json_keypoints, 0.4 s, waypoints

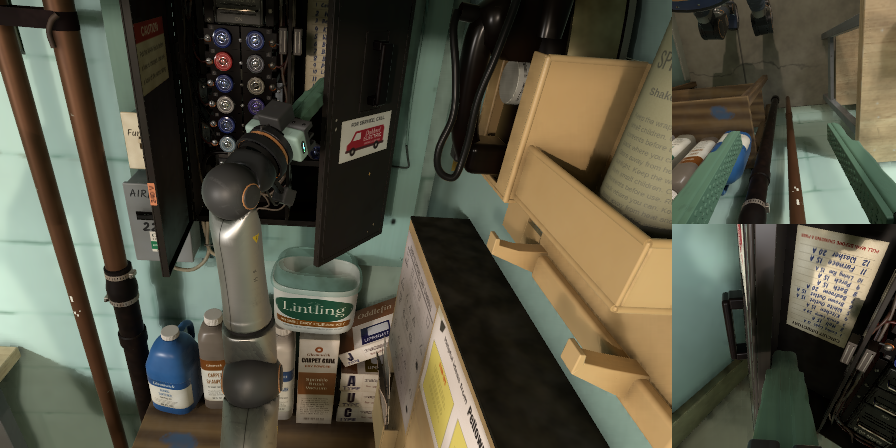R 521 -299 1673, 80 -45 39, 49 87 0, 0. L 380 232 1336, 0 0 -100, 0 100 0, 80. Camera -123 -291 1811, 87 -6 -49, -3 -100 7
{"right": {"points": [424.4, -244.8, 1626.9, 515.8, -308.0, 1673.3, 525.7, -290.6, 1673.3]}, "left": {"points": [380.0, 232.1, 1455.9, 380.3, 282.0, 1335.9, 380.2, 182.0, 1336.0]}}

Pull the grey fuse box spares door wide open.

{"right": {"points": [393.0, -309.1, 1628.6, 480.3, -378.6, 1674.0, 491.3, -361.7, 1674.0]}, "left": {"points": [381.7, 232.2, 1455.3, 381.8, 282.2, 1335.2, 381.8, 182.2, 1335.3]}}
